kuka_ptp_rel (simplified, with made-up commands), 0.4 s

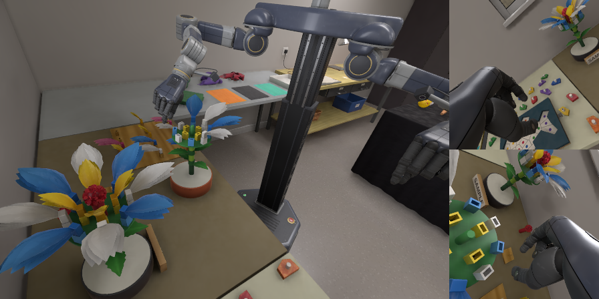R joints 60 93 -95 104 58 -56 33, 547 -258 280, 12 -24 -96, 95 30 4, 13, tips 14 27 125, 15 67 126, 6 43 74, -10 40 66, -22 40 59. L joints 87 83 -76 92 107 -51 -28, 523 380 366, 31 -15 -94, -84 41 -35, 19, tips 15 -23 125, 15 -71 126, 7 -44 75, -10 -40 66, -21 -39 59. Torso joints 677. Base. Camera 1002 255 625, -70 -43 -57, -57 82 9

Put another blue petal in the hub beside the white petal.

R: PTP_REL {A1 13.28, A2 -4.88, A3 -5.68, A4 -7.07, A5 17.58, A6 16.68, A7 -39.83}
R: GRIP(13.3)
L: PTP_REL {A1 0.15, A2 -1.21, A3 -0.88, A4 -0.05, A5 -0.58, A6 0.63, A7 -0.86}
L: GRIP(18.7)
SET_torso({t1 9.5})
